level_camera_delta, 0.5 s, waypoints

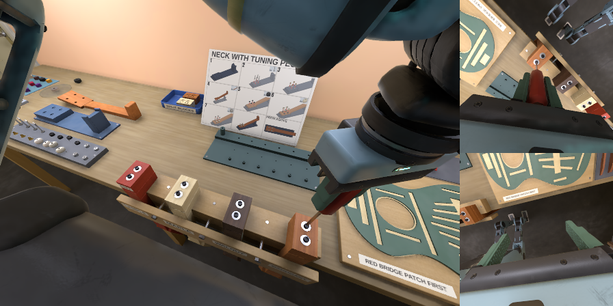R 404 145 -38, 0 100 0, 94 0 -34, 110. L 149 227 113, -1 100 0, -98 -1 -18, 26. Base. Head 20 48. Camera 448, 0 74 67, 100 0 0

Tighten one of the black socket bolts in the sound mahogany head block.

R500500500 L500505500500451500474 B500500500 E500500
